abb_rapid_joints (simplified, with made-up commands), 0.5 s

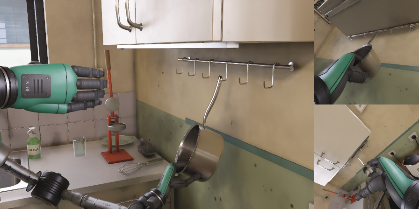R joints 46 57 42 136 -81 91 -70, 283 -245 1422, 36 93 -8, 93 -36 -4, 96, tips 15 -12 123, 21 106 124, 4 106 125, -13 107 122, -28 104 102. L joints 53 -1 -62 63 -78 -69 142, 679 -40 1085, 99 -16 -4, -13 -59 -80, 0, tips 15 -43 123, 22 -58 124, 5 -53 124, -12 -51 120, -27 -63 108. Torso joints 284. Camera 211 -820 1473, 39 90 -18, 92 -40 -1
T_ROB_R: MoveAbsJ [46.4,57.3,42.2,135.6,-80.9,90.8,-69.5], v10, fine, tool0;
T_ROB_R: g_MoveTo 96.0;
T_ROB_R: Set_thumb [14.9,-12.0,123.1];
T_ROB_R: Set_index [21.1,105.6,124.2];
T_ROB_R: Set_middle [4.0,106.3,125.3];
T_ROB_R: Set_ring [-12.5,106.7,121.6];
T_ROB_R: Set_little [-28.1,104.4,102.2];
T_ROB_L: MoveAbsJ [52.7,-0.6,-62.1,63.4,-77.9,-69.4,142.3], v10, fine, tool0;
T_ROB_L: g_MoveTo 0.0;
T_ROB_L: Set_thumb [15.2,-42.7,123.2];
T_ROB_L: Set_index [21.7,-58.4,124.2];
T_ROB_L: Set_middle [5.0,-53.0,123.5];
T_ROB_L: Set_ring [-11.8,-51.0,120.1];
T_ROB_L: Set_little [-26.8,-63.0,108.3];
Set_torso [283.7];

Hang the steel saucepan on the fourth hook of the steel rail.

T_ROB_R: MoveAbsJ [46.4,57.2,42.4,135.8,-80.8,90.9,-69.5], v10, fine, tool0;
T_ROB_L: MoveAbsJ [55.8,-3.2,-64.5,55.5,-79.1,-71.1,149.8], v80, fine, tool0;
T_ROB_L: Set_thumb [14.5,-70.8,108.2];
T_ROB_L: Set_index [21.0,-48.7,120.7];
T_ROB_L: Set_middle [4.7,-45.9,119.4];
T_ROB_L: Set_ring [-11.7,-48.2,118.3];
T_ROB_L: Set_little [-27.1,-63.1,108.2];
